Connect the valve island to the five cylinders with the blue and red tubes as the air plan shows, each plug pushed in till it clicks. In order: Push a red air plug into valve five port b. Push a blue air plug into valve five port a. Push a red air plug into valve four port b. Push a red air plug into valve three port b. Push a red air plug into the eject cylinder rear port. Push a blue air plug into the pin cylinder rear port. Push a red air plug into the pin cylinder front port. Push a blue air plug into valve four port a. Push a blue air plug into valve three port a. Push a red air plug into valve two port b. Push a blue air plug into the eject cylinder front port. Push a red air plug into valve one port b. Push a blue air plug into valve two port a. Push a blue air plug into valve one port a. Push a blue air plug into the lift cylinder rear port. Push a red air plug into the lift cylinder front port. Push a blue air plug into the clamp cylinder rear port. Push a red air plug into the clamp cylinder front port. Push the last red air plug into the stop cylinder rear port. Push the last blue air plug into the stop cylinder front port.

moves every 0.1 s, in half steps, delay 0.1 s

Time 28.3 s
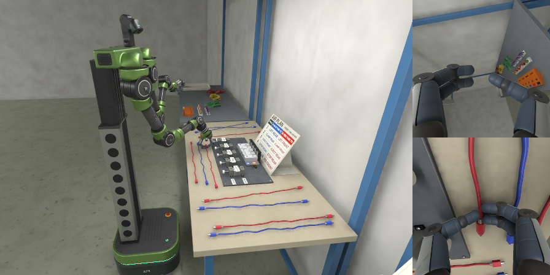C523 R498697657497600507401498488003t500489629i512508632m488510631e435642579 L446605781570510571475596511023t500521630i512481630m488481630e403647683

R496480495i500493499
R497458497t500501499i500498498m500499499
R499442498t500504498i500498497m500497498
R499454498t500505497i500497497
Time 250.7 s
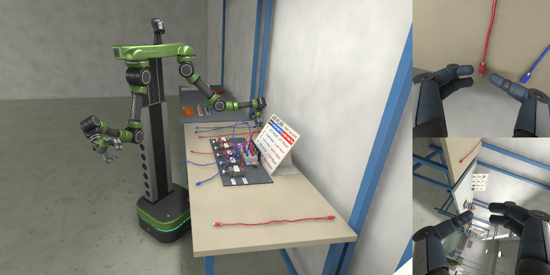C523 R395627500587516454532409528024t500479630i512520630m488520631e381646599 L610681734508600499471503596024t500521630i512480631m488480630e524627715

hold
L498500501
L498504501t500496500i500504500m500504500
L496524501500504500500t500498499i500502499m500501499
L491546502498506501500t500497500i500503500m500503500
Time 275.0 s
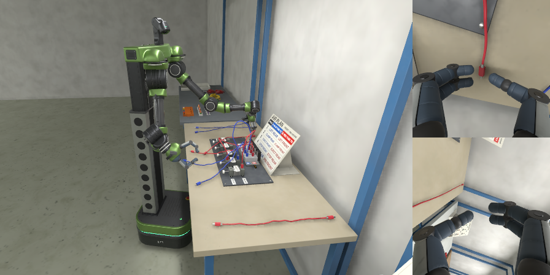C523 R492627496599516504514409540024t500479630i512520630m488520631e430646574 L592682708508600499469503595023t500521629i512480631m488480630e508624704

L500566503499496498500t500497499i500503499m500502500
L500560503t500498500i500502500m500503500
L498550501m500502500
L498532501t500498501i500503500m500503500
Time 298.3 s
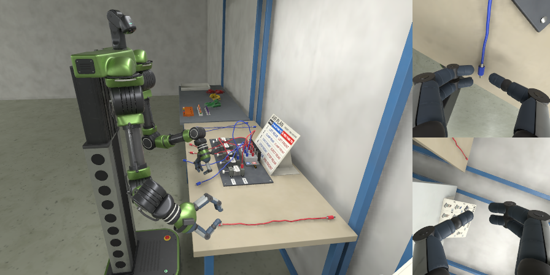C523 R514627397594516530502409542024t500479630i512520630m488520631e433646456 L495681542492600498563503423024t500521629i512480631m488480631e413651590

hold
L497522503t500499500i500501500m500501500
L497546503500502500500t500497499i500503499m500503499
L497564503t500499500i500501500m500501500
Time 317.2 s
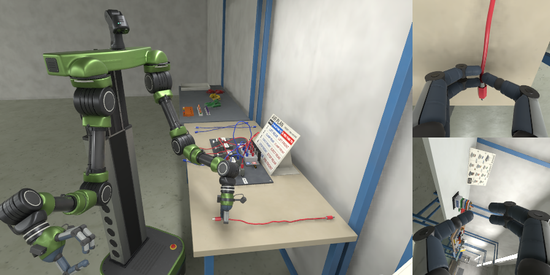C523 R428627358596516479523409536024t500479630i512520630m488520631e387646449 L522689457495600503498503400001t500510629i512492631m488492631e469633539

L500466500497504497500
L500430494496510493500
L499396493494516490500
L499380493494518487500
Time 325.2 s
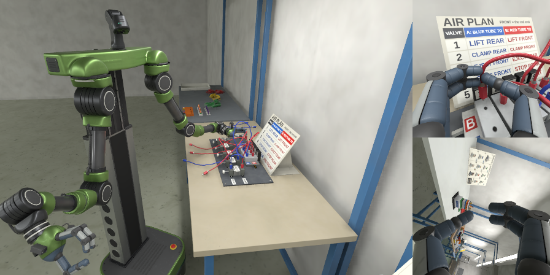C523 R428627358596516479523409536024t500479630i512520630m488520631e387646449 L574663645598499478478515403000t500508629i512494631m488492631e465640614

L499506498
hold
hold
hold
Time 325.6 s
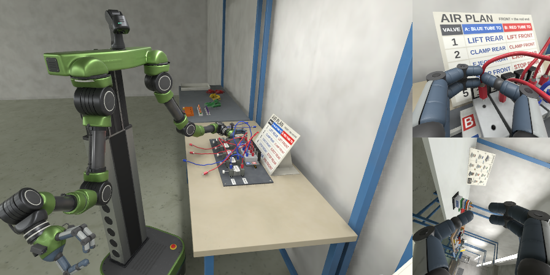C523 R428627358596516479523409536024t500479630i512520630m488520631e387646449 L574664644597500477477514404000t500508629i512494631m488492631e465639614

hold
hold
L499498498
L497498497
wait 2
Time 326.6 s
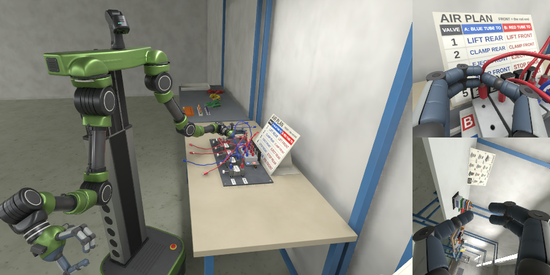C523 R428627358596516479523409536024t500479630i512520630m488520631e387646449 L574664644597500477478515404000t500508629i512494631m488492631e465639614

L499516498502500496500
L498512501
L498512501500500500500
L498514501
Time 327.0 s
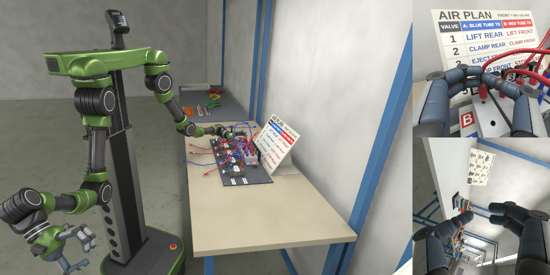C523 R428627358596516479523409536024t500479630i512520630m488520631e387646449 L574668643597498478479517404000t500508629i512493631m488492631e466639614

L497512500
L497508500
hold
hold
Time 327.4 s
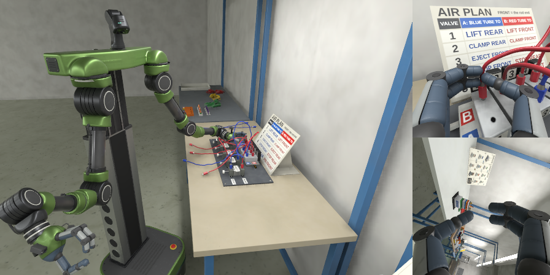C523 R428627358596516479523409536024t500479630i512520630m488520631e387646449 L573670644598498478479518404000t500508629i512494631m488492631e466638615

hold
hold
L498502501501500507500
L498504501502500514500
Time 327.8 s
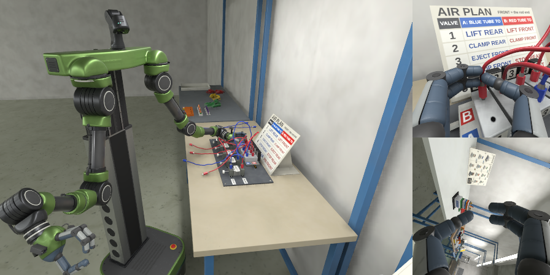C523 R428627358596516479523409536024t500479630i512520630m488520631e387646449 L573670644598498478479518404000t500508629i512494631m488492631e466638615

L498504501502500514500
hold
hold
hold
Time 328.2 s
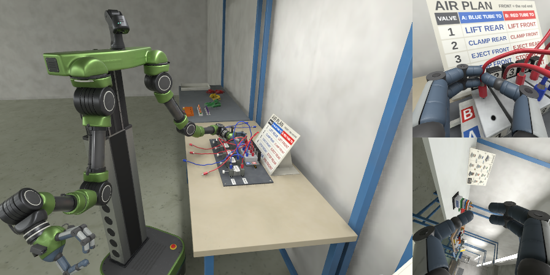C523 R427627358596516479523409536024t500479630i512520630m488520631e387646449 L574670644597505478477517404000t500508629i512494631m488492631e466639614

hold
L497508500
L497514500
L497520500
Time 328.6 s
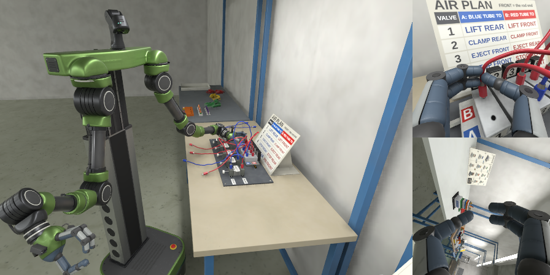C523 R428627358596516479523409536024t500479630i512520630m488520631e387646449 L574671644597505478477517404000t500508629i512494631m488492631e466639614

L497522500
L497524500
L497526500
hold
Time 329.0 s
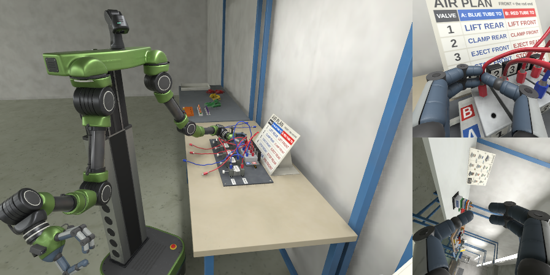C523 R427627358596516479523409536024t500479630i512520630m488520631e387646449 L574672644597504478477518404000t500508629i512493631m488492631e467638615

hold
L497508500
L497500500
L497494500
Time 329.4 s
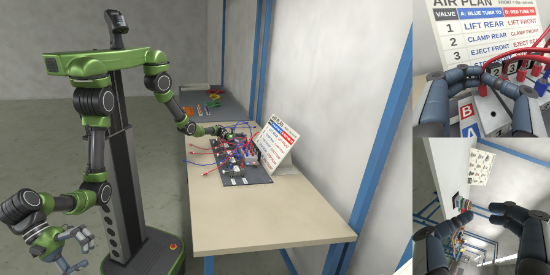C523 R427627358596516479523409536024t500479630i512520630m488520631e387646449 L574673644597505478477518404000t500508629i512493631m488492631e467638616

L497488500
hold
hold
hold
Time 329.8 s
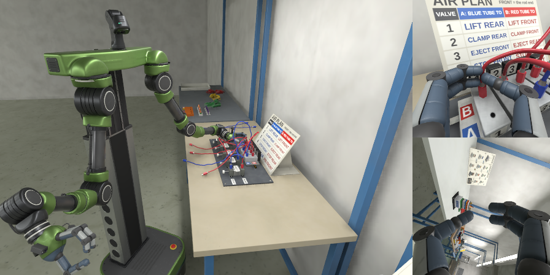C523 R428627358596517479523410536024t500479630i512520630m488520631e387646449 L574672644597506478477517404000t500508629i512493631m488492631e466639614

hold
hold
L494496502t500495496i500504497m500505497
L491496502t500500498i500498498m500500498
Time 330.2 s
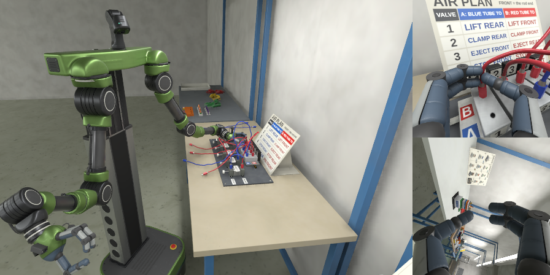C523 R428627358596516479523410536024t500479630i512520630m488520631e387646449 L574672644597505478477517404000t500508629i512494631m488492631e466639614

L489496502t500507500i500492500m500494499
L486496502t500508501i500491501m500492500
L477496504t500508501i500492501m500492501
L467494507501500502500t500504501
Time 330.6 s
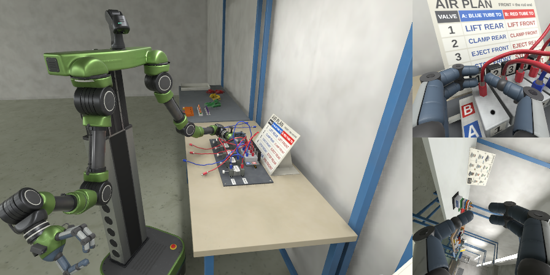C523 R427627358596516479523409536024t500479630i512520630m488520631e387646449 L572671644597505478477517404012t500515629i512486631m488487630e465639614

L456486519511498498500t500505500i500495500m500495500
L447476530523496496500
L440468538532496494500
L440460541538496491500
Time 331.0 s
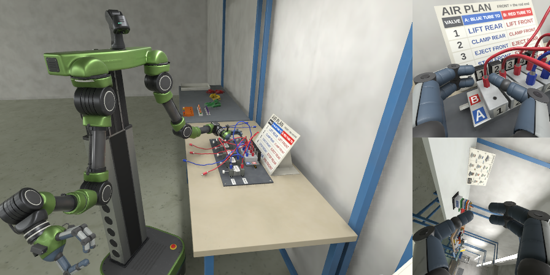C523 R428627358596516479523409536024t500479630i512520630m488520631e387646449 L564669648598506480479526406022t500521629i512481631m488481631e459642612

L446456536540496492500
L454452526542494493500
L462440511540494492500
L466428497540496492500
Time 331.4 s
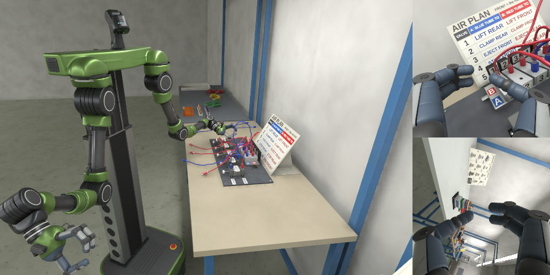C523 R428627358596516479523409536024t500479630i512520630m488520631e387646449 L555661654599506484483549415024t500521629i512480631m488481631e453645609

L460420484540498492500
L451422474542498490500
L442442460542498490500
L436464450540498492500
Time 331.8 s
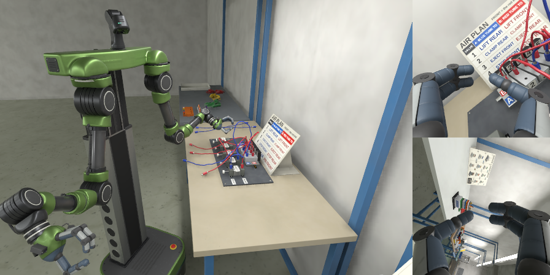C523 R428627358596516479523409536024t500479630i512520630m488520631e387646449 L547647651599505488488570430024t500521629i512480631m488481631e447648602

L433482441542498493500
L434492436540498494500
L440500436537498494500
L445502442533498495500
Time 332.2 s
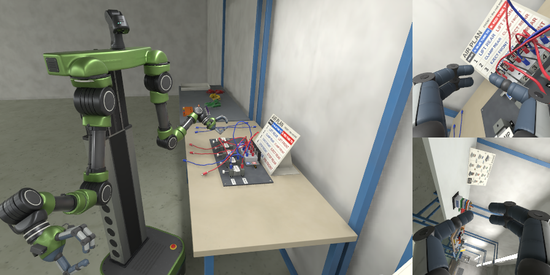C523 R428627358596516479523409536024t500479630i512520630m488520631e387646449 L536644640599504490492586450024t500521629i512480631m488481631e437651588

L455504454526498496500
L468504466520500499500
L482502482
L492500494504500499500
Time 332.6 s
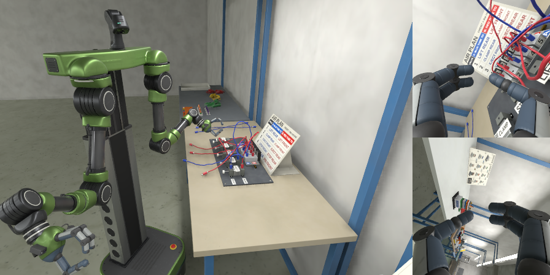C523 R427627358596516479523409536024t500479630i512520630m488520631e387646449 L528645632600504492494593464024t500521629i512480631m488481631e429651575

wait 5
L500500503
L500502503
hold
hold
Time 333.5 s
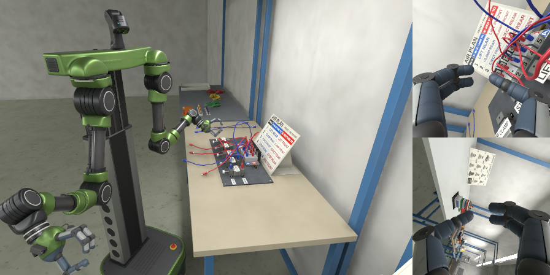C523 R427627358596516479523409536024t500479630i512520630m488520631e387646449 L528645632600503492494593465024t500521629i512480631m488481631e428651574

L500500503
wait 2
B500502500
B499507500
B498513499
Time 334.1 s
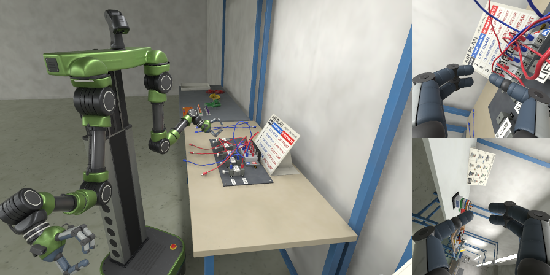C523 R428627358596516479523409536024t500479630i512520630m488520631e387646450 L528645632600503492494593465024t500521629i512480631m488481631e428651574

B496521499
B495528500
B494535500
B494541499
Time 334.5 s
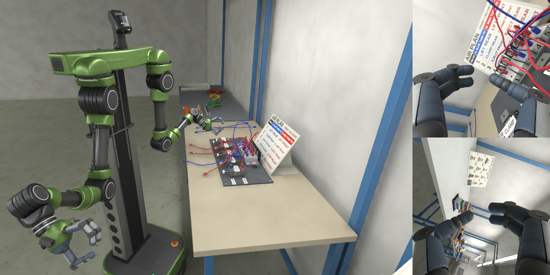C523 R429628366596516479523409535024t500479630i512520630m488520631e389646458 L530645640600503492494594465024t500521629i512480631m488481631e430651583

B493547499
B492552499
B491556499
B490560499
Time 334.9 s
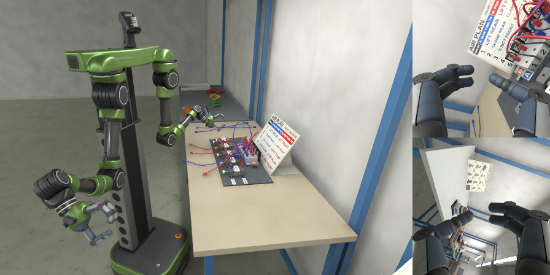C523 R434628386596516479523409535024t500479630i512520630m488520631e393646478 L536645659600503491494593465024t500521629i512480631m488481631e435651602

B489564500
B489567500
B489569499
B489570499
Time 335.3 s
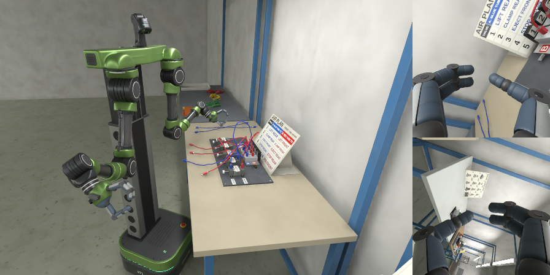C523 R440627414596516479523409535024t500479630i512520630m488520631e400646505 L542645687600503491494593465024t500521629i512480631m488481631e442651630

B489570499
B489570499
B489569499
B489567499
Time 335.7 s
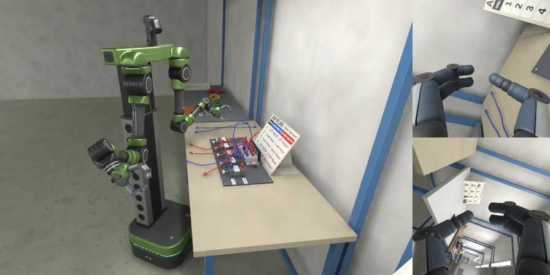C523 R447627444596516478523409535024t500479630i512520630m488520631e407646536 L550645717600503491494593465024t500521629i512480631m488481631e449651660

B489564499
B490561499
B491557499
B492553499
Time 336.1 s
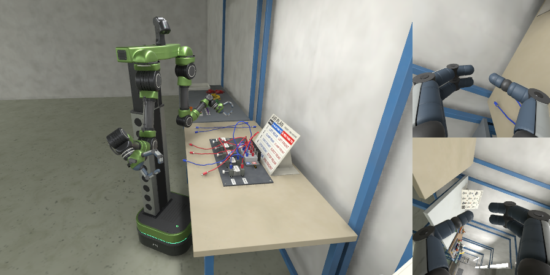C523 R453627472596516478524410535024t500479630i512520630m488520631e414646564 L557645745600503491494593465024t500521629i512480631m488481631e456651688

B492547499
B493542499
B494536500
B496529500
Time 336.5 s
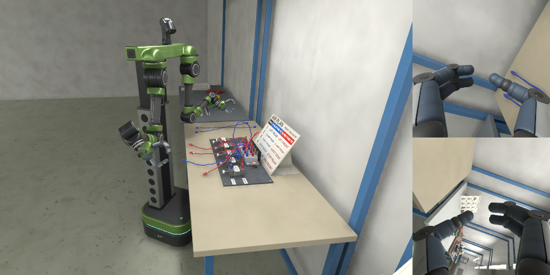C523 R458627493596516478524410535024t500479630i512520630m488520631e419646585 L563645766599503490493593465024t500521629i512480631m488481631e462651709

B497522500
B498515500
B498508500
hold
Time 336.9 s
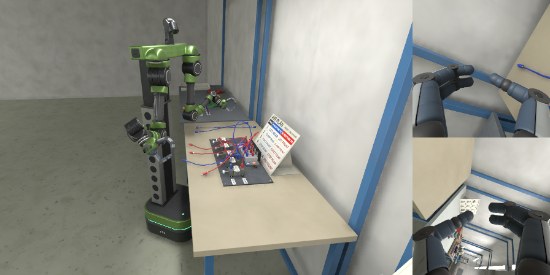C523 R461627504596516478524410535024t500479630i512520630m488520631e421646595 L566645776599503490493593465024t500521629i512480631m488481631e465651719

hold
hold
hold
hold
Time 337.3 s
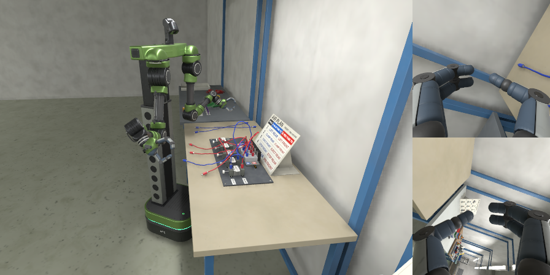C523 R460627503596516478524409535024t500479630i512520630m488520631e421646596 L565645776599503490494593465024t500521629i512480631m488481631e464651719

hold
hold
hold
hold
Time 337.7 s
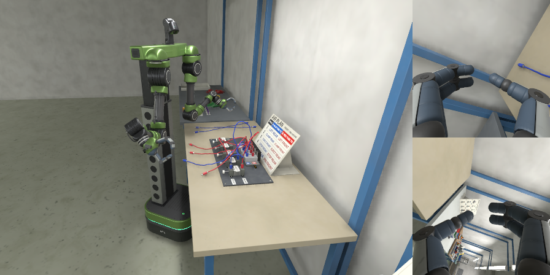C523 R461627504596516478524409535024t500479630i512520630m488520631e421646596 L566645776599503490494593465024t500521629i512480631m488481631e464651719

L506504500507506505500
L516510500513512510500
L526518499522520513500
L531522497527524516500
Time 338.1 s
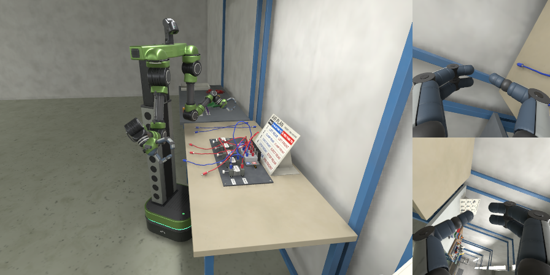C523 R461627504596516478524409535024t500479630i512520630m488520631e421646596 L567646776599506487490594469024t500521629i512480631m488481631e466651721

L536522496531526518500
L536524496533526519500
L536524496533528519500
L536524496531528521500
